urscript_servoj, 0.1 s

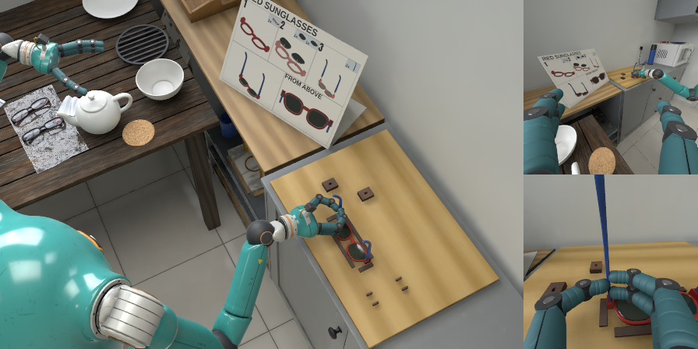R joints 35 25 9 113 -25 -63 132, 610 -447 864, 80 -54 -24, -56 -83 2, 0, tips 0 -11 129, 12 5 130, -12 5 130. L joints 46 62 18 97 -60 73 -137, 541 274 1068, 38 -90 -20, -93 -37 -5, 126, tips 0 75 145, 12 -74 147, -12 -74 147. Torso joints 390. Base. Camera -131 -727 2322, 43 30 -85, 53 -85 -3
servoj([0.6058, 0.4310, 0.1559, 1.9661, -0.4380, -1.0998, 2.2953]) # right
rq_move(255) # right
set_thumb([0.000, -0.011, 0.129]) # right
set_index([0.012, 0.005, 0.130]) # right
set_middle([-0.012, 0.005, 0.130]) # right
servoj([0.8078, 1.0798, 0.3141, 1.6964, -1.0426, 1.2741, -2.3834]) # left
rq_move(0) # left
set_thumb([0.000, 0.075, 0.145]) # left
set_index([0.012, -0.074, 0.147]) # left
set_middle([-0.012, -0.074, 0.147]) # left
set_torso([0.390])
set_base([0.000, 0.000, 0.0000])

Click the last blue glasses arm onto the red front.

servoj([0.5988, 0.4255, 0.1543, 1.9782, -0.4429, -1.1034, 2.2942]) # right
set_thumb([0.000, -0.012, 0.129]) # right
set_index([0.012, 0.006, 0.130]) # right
set_middle([-0.012, 0.006, 0.130]) # right
